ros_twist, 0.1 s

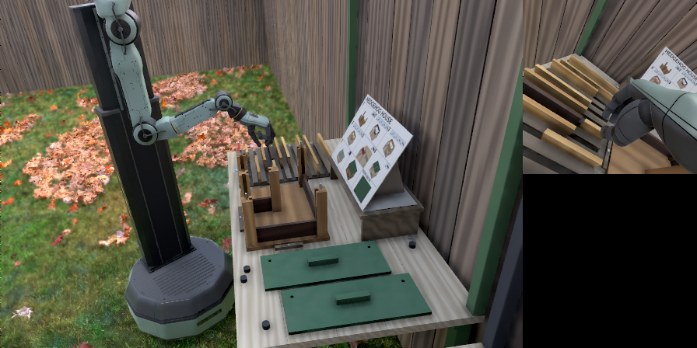R 284 420 157, 5 9 -100, 52 85 10, 15, tips 19 39 148, 31 73 150, 8 73 150, -13 49 80. Base. Camera 1602 -486 897, -72 48 -49, 60 80 -9

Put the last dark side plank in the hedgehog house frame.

twist: {linear: {x: -0.162, y: 0.163, z: -0.098}, angular: {x: 0.04, y: -0.04, z: -0.01}}
gripper: {position: 0.015}
thumb: {thumb_x: 0.000, thumb_y: 0.000, thumb_z: 0.000}
index: {index_x: 0.000, index_y: 0.000, index_z: 0.000}
middle: {middle_x: 0.000, middle_y: 0.000, middle_z: 0.000}
ring: {ring_x: 0.000, ring_y: 0.000, ring_z: 0.000}
cmd_vel: {linear: {x: 0.000, y: 0.000}, angular: {z: 0.00}}
